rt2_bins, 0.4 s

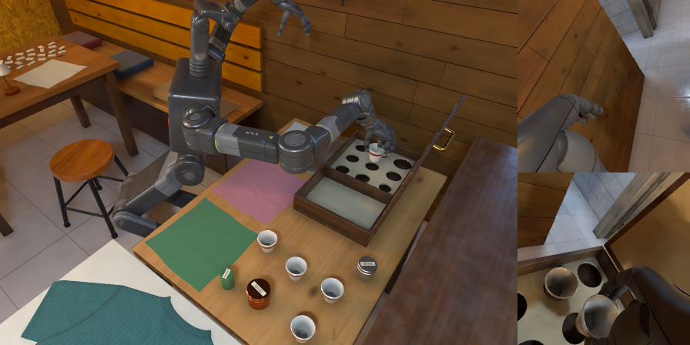R 668 -181 114, 0 0 -100, 99 -15 0, 49, tips 15 14 125, 24 78 125, 7 78 125, -10 40 63, -22 39 57. L 420 320 350, 0 0 -100, -100 0 0, 96, tips 15 12 123, 21 -106 124, 4 -106 125, -13 -107 122, -28 -104 102. Base. Camera 210 -1150 899, 2 75 -67, 100 -5 -2

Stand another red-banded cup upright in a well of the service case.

0 129 128 116 128 128 128 168 128 130 128 128 127 128 128 127 128 128 129 125 128 129 127 128 128 128 128 128 128 0 128 128 128 128 128 128 128 128 128 128 128 128 128 128 128 128 128 128
